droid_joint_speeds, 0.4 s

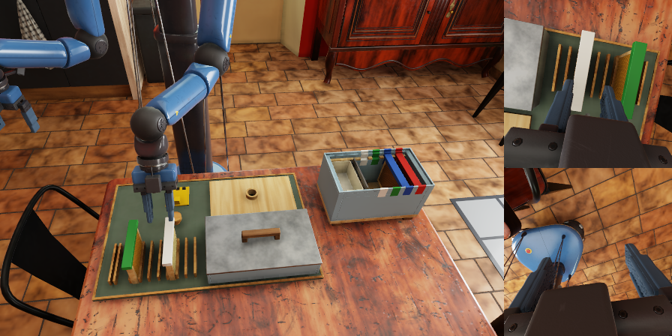R joints 29 -3 116 0 -113 -29, 364 -376 202, 0 0 -100, 0 -100 0, 94. L joints -16 17 81 -12 -75 28, 615 109 168, 42 8 -91, 20 -98 0, 38. Torso joints 817. Base. Camera 1110 353 843, -71 -4 -70, -8 100 2

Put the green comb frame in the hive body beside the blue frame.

[0.00, 0.00, 0.01, 0.00, 0.00, 0.00, 0.00, -0.27, 0.38, -0.71, -0.12, 0.27, 0.35, 0.59, 0.000, 0.000, 0.000, 0.000]
